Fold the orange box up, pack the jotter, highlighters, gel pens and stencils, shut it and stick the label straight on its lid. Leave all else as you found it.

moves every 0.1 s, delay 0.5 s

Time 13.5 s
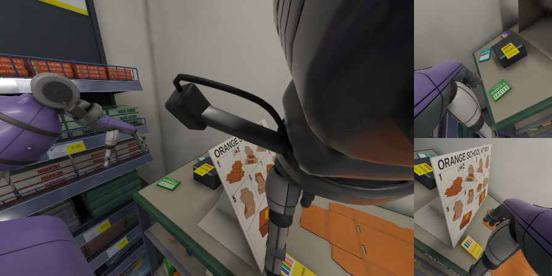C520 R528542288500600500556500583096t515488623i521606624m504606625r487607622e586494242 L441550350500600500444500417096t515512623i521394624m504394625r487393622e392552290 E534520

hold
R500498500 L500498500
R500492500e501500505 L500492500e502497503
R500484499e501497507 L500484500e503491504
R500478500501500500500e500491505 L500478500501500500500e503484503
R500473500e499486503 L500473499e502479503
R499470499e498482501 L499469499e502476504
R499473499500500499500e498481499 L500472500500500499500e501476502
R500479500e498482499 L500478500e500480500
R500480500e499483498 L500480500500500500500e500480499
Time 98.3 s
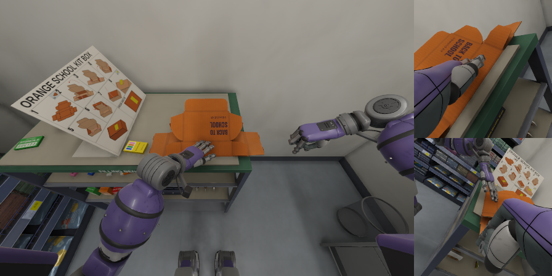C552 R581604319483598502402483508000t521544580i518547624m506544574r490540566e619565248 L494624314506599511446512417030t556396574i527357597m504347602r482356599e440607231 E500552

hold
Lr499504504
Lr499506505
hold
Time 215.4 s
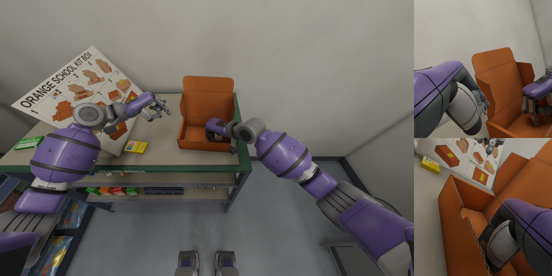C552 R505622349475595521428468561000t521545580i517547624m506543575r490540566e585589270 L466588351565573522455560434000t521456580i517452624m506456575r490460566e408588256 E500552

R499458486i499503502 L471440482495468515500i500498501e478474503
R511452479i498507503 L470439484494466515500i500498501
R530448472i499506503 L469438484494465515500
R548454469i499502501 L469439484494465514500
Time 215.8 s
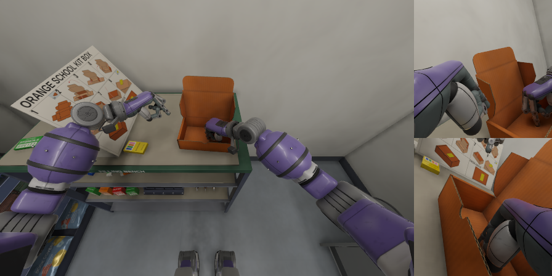C552 R505622348476595520427469561000t521545580i518545624m506543575r490540566e585589270 L465586350562575524457557430000t521456580i517453624m506456575r490460566e406587255 E500552

R558467469 L470442485494467514500
R564476472499501500500i499502501 L477457489495475511500
R567479476498504500500 L489479494497488506500
R569480483497510499500
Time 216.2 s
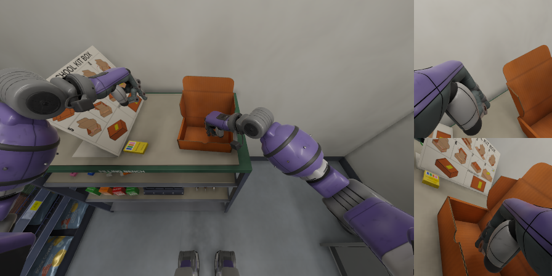C552 R509603341477595521427469561000t521544580i518545624m506543575r490540566e594584269 L450559342525588539486544411000t521456580i518453624m506456575r490460566e394571260 E500552

R570480492497516498500
R562484499497518498500
R550488502497516498500e516407480
R542490502497513498500e504409489
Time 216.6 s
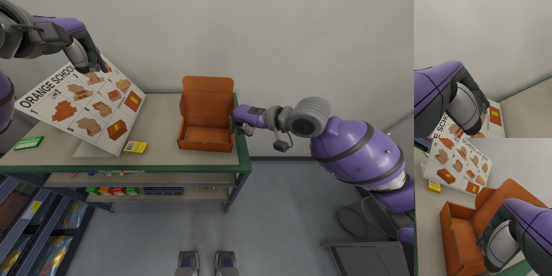C552 R529590330477595521428469562000t521544580i517547624m506543575r490540566e611573258 L439540337496592539514539409000t521456580i518452625m506456575r490460566e394557274 E500552

R543488502497514498500e496425488
R552487502497517498500e491442484
R555487502497518497500
R538490501498512498500
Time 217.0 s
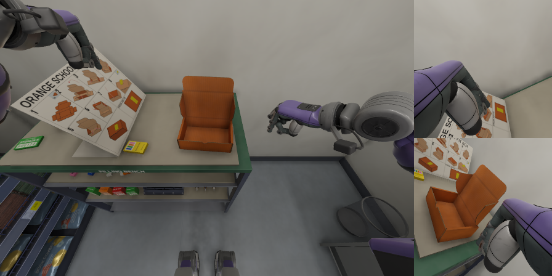C552 R557582326483596521441472576000t521544580i517548625m506543575r490540566e628544240 L438539337494593537516538409000t521456580i518452625m506456575r490460566e394555275 E500552

R514497500
hold
hold
hold
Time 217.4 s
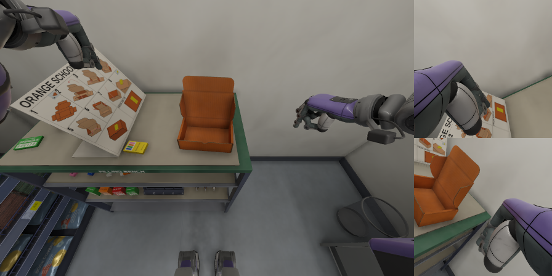C552 R579577326490597520461478589000t521544580i517548625m506543575r490540566e626507233 L438539337494593537516538409000t521456580i518452625m506456575r490460566e395555275 E500552

hold
L500499500
R499500499
hold
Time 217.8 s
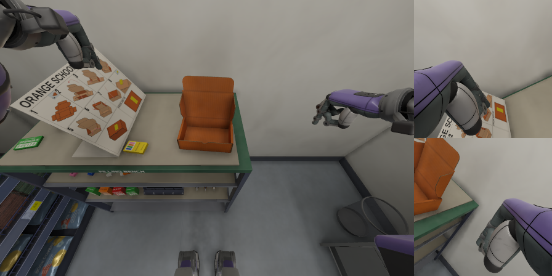C552 R586575326493598519467479592000t521544580i517548625m506543575r490540566e625505232 L438539337494593537516537409000t521456580i518452625m506456575r490460566e395555275 E500552

hold
hold
Lt500500503i499496501m500500501
Lt499502519i499485504m500499513r500501506
Lt497520539i500464504m499486534r499496529
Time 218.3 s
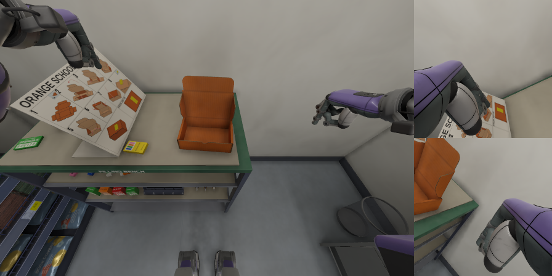C552 R585575326493598519467479592000t521544580i517548625m506543575r490540566e625505232 L438538337494593537516538409000t521456580i518452625m506456575r490460566e395555275 E500552

Lt495548540i501454501m498455547r498468552
Lt495553524i504457497m499447536r498438548
Li502472496m499456517r499439527
Lt499516498i503484496m500479502r499461504
Lt500505499i502492498m500488500r500487498
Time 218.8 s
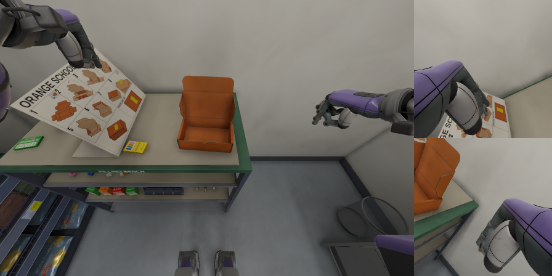C552 R585575326493598519467479592000t521544580i517548625m506543575r490540566e625505232 L438538337494593537516538409000t520458599i517439628m506455589r490462575e395555275 E500552

Lt500502500i501496499m500492500r500494499
hold
Lt500501500r500498500
E504499
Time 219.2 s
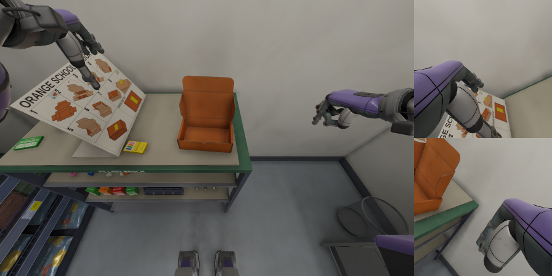C552 R585575326493598519467479592000t521544580i517548625m506543575r490540566e625505232 L438539337494593537516537409092t515509624i520400626m504403626r488402623e395555275 E500552

E523493
E551485
E573478
E575477
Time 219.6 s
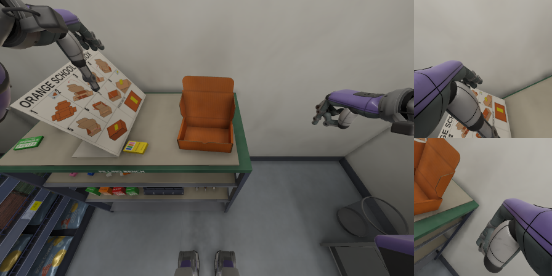C552 R585575326493598519467479592000t521544580i517548625m506543575r490540566e625505232 L438539337494593537516537409096t515512623i521395624m504394626r488393622e395555275 E500552

E555484
hold
hold
hold
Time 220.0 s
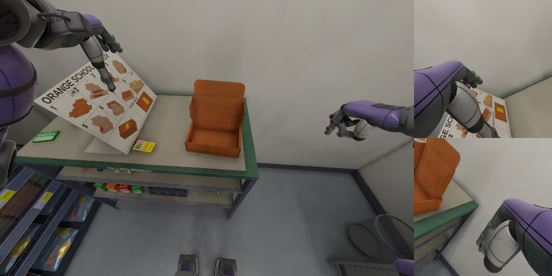C550 R595576316495598520477479595000t521544580i517548625m506543575r490540566e624505217 L450539343498593537505537407096t515512623i521395624m504394626r488393622e400556287 E507550

hold
hold
hold
hold
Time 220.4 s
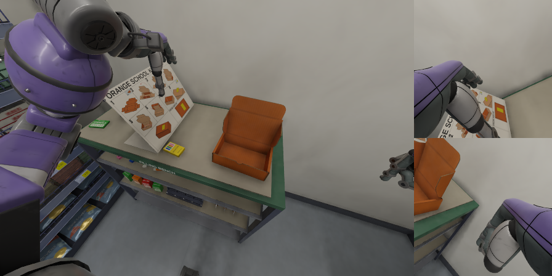C546 R611577292500598521500479598000t521544580i517548625m506543575r490540566e617507190 L476540351507593537484538409096t515512623i521395624m504394626r488393622e415557308 E520546

B500501499
B499503498
B499506497
B498509495
B498512493
B497514491
R500500500 B497516490
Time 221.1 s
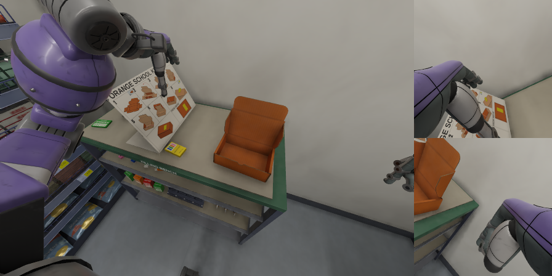C546 R612577291500598521500479598000t521544580i517548625m506543575r490540566e617507189 L477540351507593537483537409096t515512623i521395624m504394626r488393622e415557309 E520546

B496519489
B495522487
B495524486
B495525485
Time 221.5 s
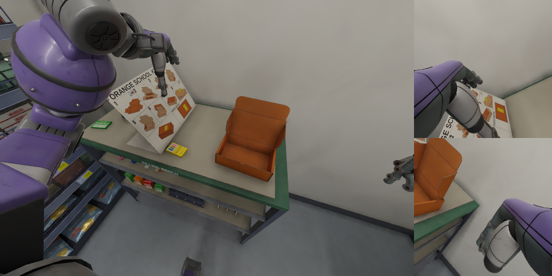C546 R612577291500598521500479598000t521544580i517548625m506543575r490540566e618507189 L477540352507593537483537409096t515512623i521395624m504394626r488393622e416557308 E520546

L500500500 B495527483
B494529482
B494532481
B493534480
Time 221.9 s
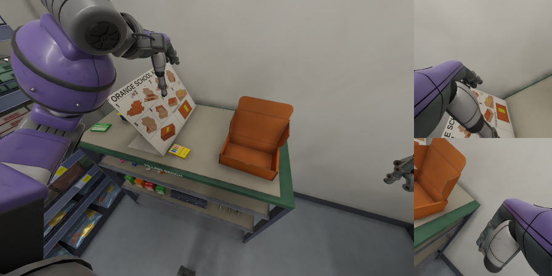C546 R612577291500598521500479598000t521544580i517548625m506543575r490540566e617507189 L477540352507593537483537409096t515512623i521395624m504394626r488393622e415557309 E520546

B493535479
B493536478
B493537477
B493539476
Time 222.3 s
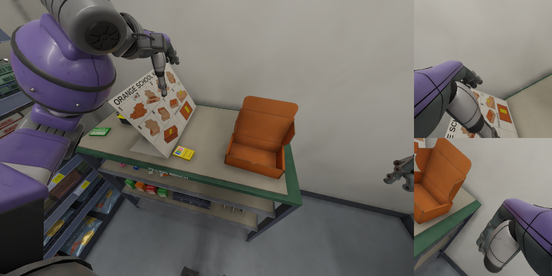C546 R612577291500598521500479598000t521544580i517548625m506543575r490540566e617507189 L477540351507593537483537409096t515512623i521395624m504394626r488393622e415557309 E520546

B492540476
B492541476
B492541475
B492542474
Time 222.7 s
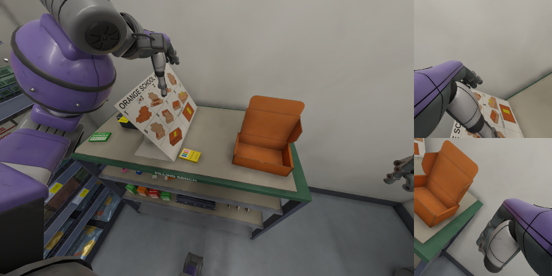C546 R612577291500598521500479598000t521544580i517548625m506543575r490540566e617507189 L477540351507593537483537409096t515512623i521395624m504394626r488393622e415557309 E520546

B492541475
B492543475
B492542475
B492542474
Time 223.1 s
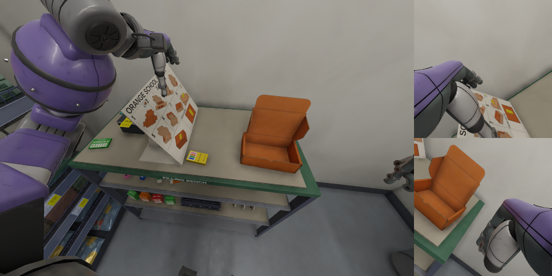C546 R612577291500598521500479598000t521544580i517548625m506543575r490540566e617507189 L477540351507593537483538409096t515512623i521395624m504394626r488393622e415557309 E520546

B492542474
B492541475
B492540476
B493539476
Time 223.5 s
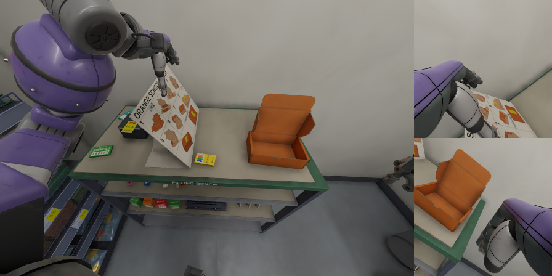C546 R612577291500598521500479598000t521544580i517548625m506543575r490540566e617507189 L477540351507593537483537409096t515512623i521395624m504394626r488393622e415557309 E520546

B493538477
B493536478
B493536479
B493535479
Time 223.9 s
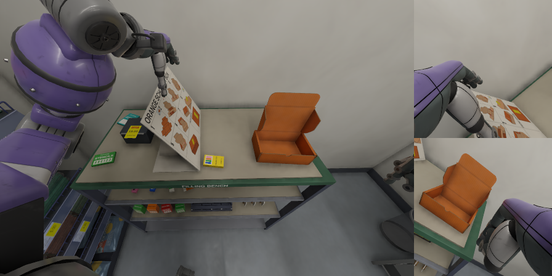C546 R612577291500598521500479598000t521544580i517548625m506543575r490540566e619507190 L477540351507593537483537409096t515512623i521395624m504394626r488393622e417557308 E520546

B493533480
B494530481
B494528483
B495526484
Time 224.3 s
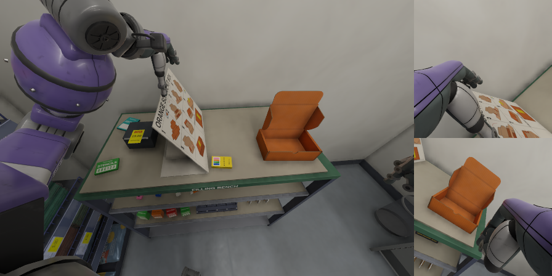C546 R612577291500598521500479598000t521544580i517548625m506543575r490540566e619507189 L477540351507593537483537409096t515512623i521395624m504394626r488393622e416557308 E520546

B495525485
B496523486
B496521488
B496518489
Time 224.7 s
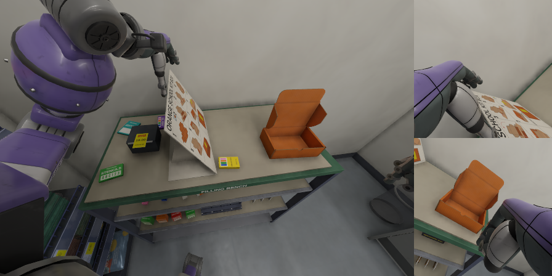C546 R612577291500598521500479598000t521544580i517548625m506543575r490540566e617507189 L477540351507593537483537409096t515512623i521395624m504394626r488393622e416557309 E520546

B496515491
B497513492
B498511494
B499508495
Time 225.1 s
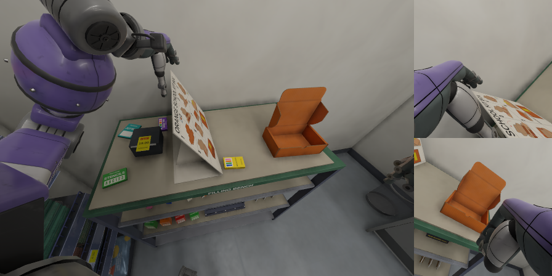C546 R612577291500598521500479598000t521544580i517548625m506543575r490540566e617507189 L477540351507593537483537409096t515512623i521395624m504394626r488393622e416557309 E520546

B499505497
hold
hold
hold
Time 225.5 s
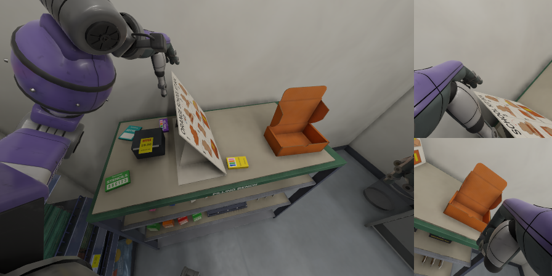C546 R612577291500598521500479598000t521544580i517548625m506543575r490540566e617507189 L477540351507593537483538409096t515512623i521395624m504394626r488393622e415557309 E520546

hold
hold
hold
hold
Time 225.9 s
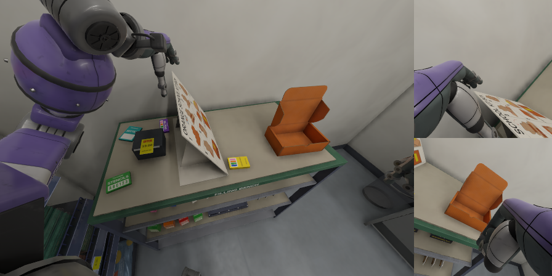C546 R612577291500598521500479598000t521544580i517548625m506543575r490540566e617507189 L477540351507593537483537409096t515512623i521395624m504394626r488393622e415557309 E520546

L480518509497487498500t500496501i500502501m500502500r500502500e476492485
L459537518494475496500t500494502m500501500r500504500e460488472
L447546522494469495500t500490503i500504501m500502500e464495470
L446547522493468495500t500499500i500501500m500503500e477503477
L448546523493468496500e487506484
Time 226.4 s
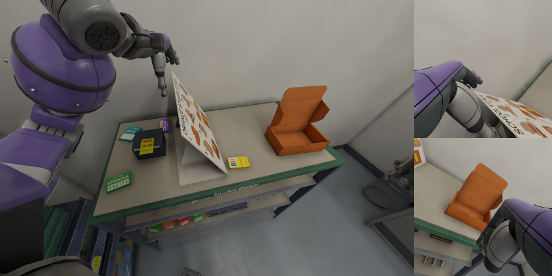C546 R612577291500598521500479598000t521544580i517548625m506543575r490540566e617507189 L477540351507593537483537409096t515512623i521395624m504394626r488393622e415557309 E520546

L448545523493468496500
L449545523494468496500
L447547523493467496500t500501500
L448547523493468496500
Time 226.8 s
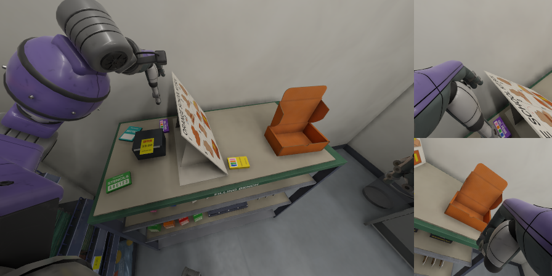C546 R612577291500598521500479598000t521544580i517548625m506543575r490540566e617507189 L464553357501595532511532406096t515507625i521397625m504395625r488397622e404554300 E520546

L448546523493468496500
L449545523494469496500
L449545523494469496500e520510514
L454541520494472496500
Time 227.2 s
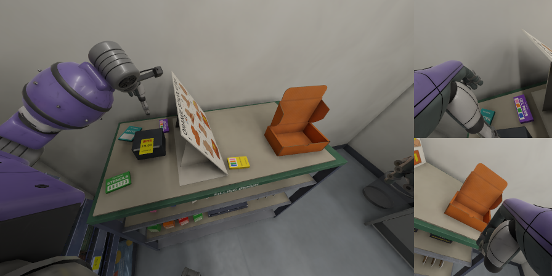C546 R612577291500598521500479598000t521544580i517548625m506543575r490540566e617506189 L439574367495598520559519422096t515508624i521397625m504398625r488397622e400559294 E520546

L463532516495477497500
L480520510498487499500
L494507504500496500500
hold
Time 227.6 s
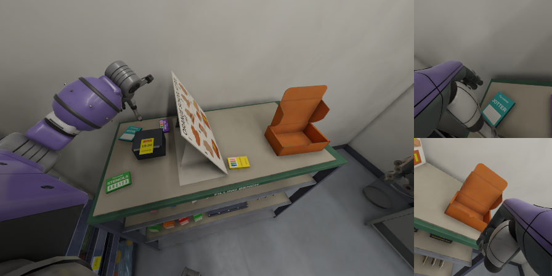C546 R612577291500598521500479598000t521544580i517548625m506543575r490540566e617506189 L420590375495599509586509450096t515509624i521397625m504398625r488397622e404563296 E520546

L501499500500500500500
hold
L501504501t500497501i500503501m500502500r500502500
L502521500t500495501i500504501m500501500r500503500
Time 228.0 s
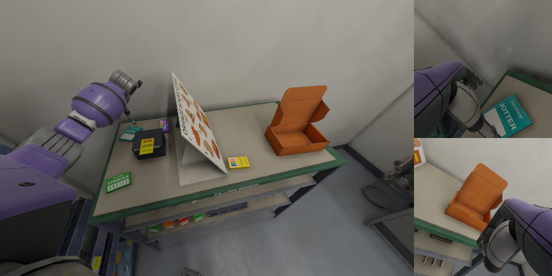C546 R612577291500598521500479598000t521544580i517548625m506543575r490540566e617507189 L404604381498600500598502480096t515509624i521397625m504398625r488397622e412565302 E520546

L502539499500499500500t500489502i500507502m500502500r500502500
L502542499t500499500i500501500
L501532500t500494501i500504500m500503500
L501522500t500505499i500497499m500501500
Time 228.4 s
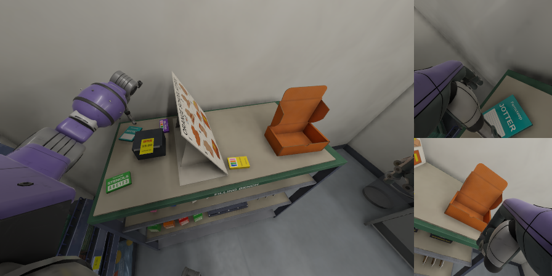C546 R612577291500598521500479598000t521544580i517548625m506543575r490540566e617507189 L404604382498600500598502480096t515509624i521397625m504398625r488397622e413565303 E520546

L500515499
L500509499
hold
L501502500500500501500
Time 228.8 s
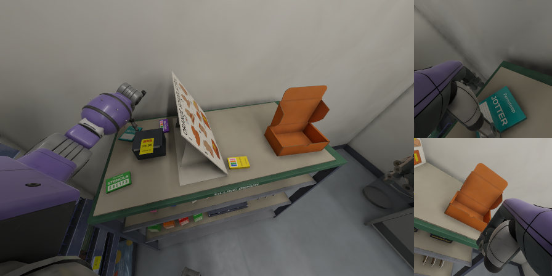C546 R612577291500598521500479598000t521544580i517548625m506543575r490540566e617507189 L405617381498600500598502481085t515501626i521403626m504399625r488400622e415570302 E520546

Lt500502499
hold
Lt500499500i500502500m500502500r500502500
Lt500495500i500504500m500505500r500504500
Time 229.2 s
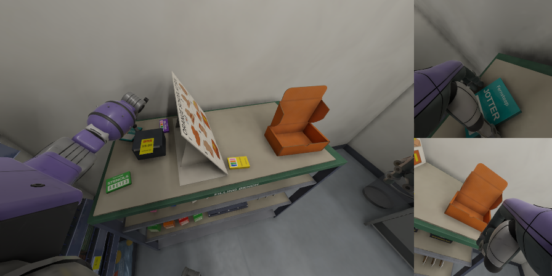C546 R612577291500598521500479598000t521544580i517548625m506543575r490540566e617507189 L404624381498600501598502481090t515505625i521400626m504401625r488400622e417572302 E520546

Li500504500r500504500
Li500504500m500505500r500504500
Lt500494500i500504500m500505500r500504500
Lt501493501i500504500m500505500r500505500
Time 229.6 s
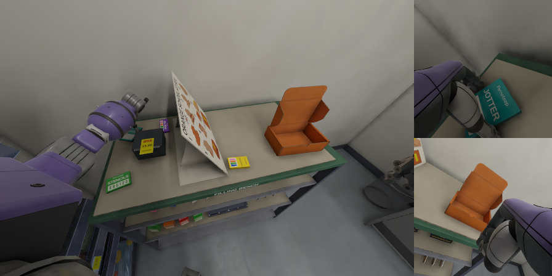C546 R612577291500598521500479598000t521544580i517548625m506543575r490540566e617507189 L405624381498600501598502481090t515505624i521401626m504401625r488400622e417572302 E520546

Li500504500m500505500r500505500
Lt501492501i500504500m500505500r500505500
Li500504500m500505500r500505500
Li500504500m500505500r500505500
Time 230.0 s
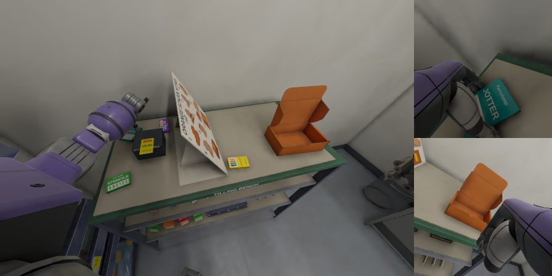C546 R612577291500598521500479598000t521544580i517548625m506543575r490540566e617507189 L405624381498600501598502481083t514504624i521406626m504406625r488405622e417572302 E520546

Li500504500m500505500r500505500
Li500504500m500505500r500505500
Li500504500m500505500r500505500
Lt500498501i500504500m500505500r500505500
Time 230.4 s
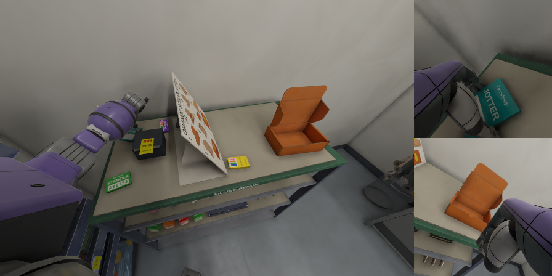C546 R612577291500598521500479598000t521544580i517548625m506543575r490540566e617507189 L405624381498600501598502481078t515503624i521410626m504410625r488410622e417572302 E520546

Li501500500m500505500r499500500
L499502500m500505500
Li500501500m500500499r500500499
Lt501489501i500505499m500502499r500501500
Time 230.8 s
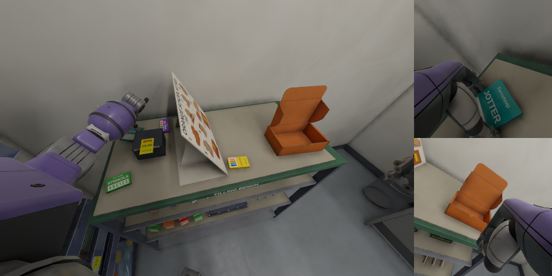C546 R612577291500598521500479598000t521544580i517548625m506543575r490540566e617507189 L405624381498600501598502481073t515503624i521415626m504415625r488417622e417572302 E520546

Lt501481501i499510499m500504499r500502500
Lt501476500i500511499m500506499r500503500
Lt501476501
Lm500506499
Li500511499r500503500
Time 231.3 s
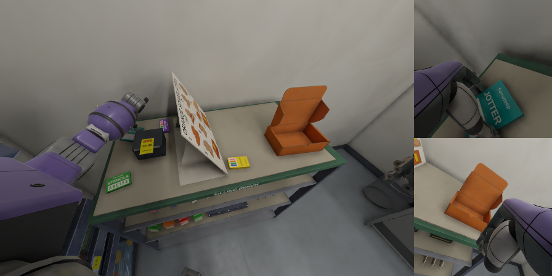C546 R612577291500598521500479598000t521544580i517548625m506543575r490540566e617507189 L405623381498600501598502481072t514504624i521416626m504417625r487418621e417572302 E520546

Lt502476500
hold
L499497500500500501500
L500472499500501501500
L501444497501504501500e479481497
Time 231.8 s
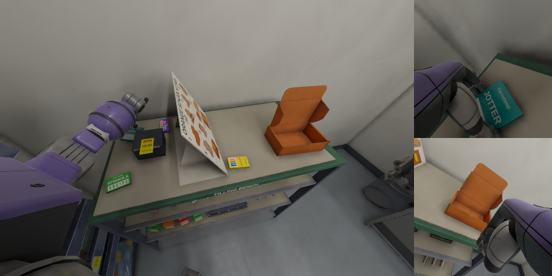C546 R612577291500598521500479598000t521544580i517548625m506543575r490540566e617507189 L405624381498600501598502481069t514502624i521418625m504418625r487419621e417572302 E520546

L505428489503512502500
L509427482504519503500t499477500
L512430479504522504500
L514429480504522504500
L516431484503518503500e481470492
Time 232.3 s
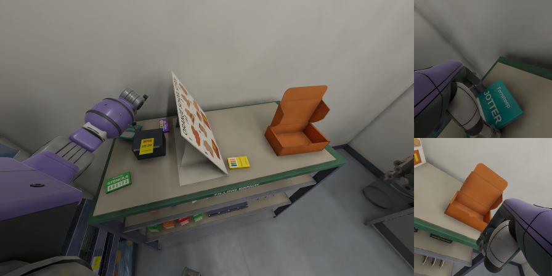C546 R612577291500598521500479598000t521544580i517548625m506543575r490540566e617507188 L405616381498600501598503480069t516501624i521418625m504418625r487419622e416571301 E520546

L520431487502515502500e492474502
L530435488503516502500
L542445485504520503500e502484509
L553461482505525504500e498480505
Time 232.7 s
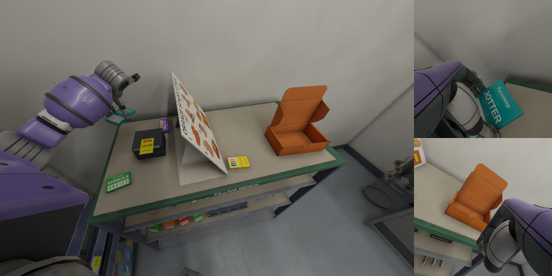C546 R612577291500598521500479598000t521544580i517548625m506543575r490540566e617506189 L409583374493599509587510453069t515501624i521418625m504418625r487419622e399558293 E520546

L561475479505528504500e499485504
L567481477506531504500e506495508
L568482477506532504500e510498512
L568484477506532505500e514498516
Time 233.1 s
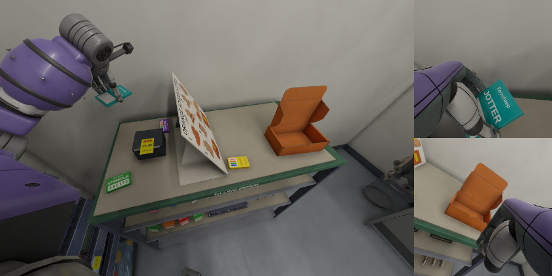C546 R612577291500598521500479598000t521544580i517548625m506543575r490540566e617507189 L419560369493599515575515436069t515501624i521418625m504418625r487419622e397551294 E520546

L566483478506531505500e519500520
L564483479506530504500t498478500r501503499
L556486481505526503500
L534492488503516502500
